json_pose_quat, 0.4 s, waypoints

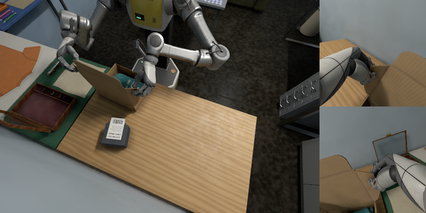R 678 -149 230, 37 67 -64, 88 -48 0, 0, tips 18 46 132, 24 59 134, 7 61 135, -12 58 131. L 702 175 230, 57 -51 -64, -67 -74 0, 0, tips 18 -44 133, 24 -59 134, 7 -61 135, -12 -65 132. Base. Camera 996 400 812, -40 -13 -90, -34 94 1
{"right": {"position": [0.678, -0.149, 0.230], "rotation": [0.216, -0.778, -0.463, -0.365], "gripper": 0.000, "thumb": [0.018, 0.046, 0.132], "index": [0.024, 0.059, 0.134], "middle": [0.007, 0.061, 0.135], "ring": [-0.012, 0.058, 0.131]}, "left": {"position": [0.702, 0.175, 0.230], "rotation": [0.153, 0.845, -0.325, 0.396], "gripper": 0.000, "thumb": [0.018, -0.044, 0.133], "index": [0.024, -0.059, 0.134], "middle": [0.007, -0.061, 0.135], "ring": [-0.012, -0.065, 0.132]}, "base": [0.000, 0.000, 0.000]}

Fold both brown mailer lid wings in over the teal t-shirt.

{"right": {"position": [0.673, -0.146, 0.230], "rotation": [0.188, -0.813, -0.400, -0.379], "thumb": [0.019, 0.062, 0.125], "index": [0.023, 0.051, 0.131], "middle": [0.006, 0.054, 0.132], "ring": [-0.011, 0.056, 0.131]}, "left": {"position": [0.702, 0.176, 0.230], "rotation": [0.153, 0.846, -0.323, 0.396], "thumb": [0.018, -0.053, 0.130], "index": [0.023, -0.053, 0.132], "middle": [0.006, -0.057, 0.133], "ring": [-0.011, -0.062, 0.131]}}
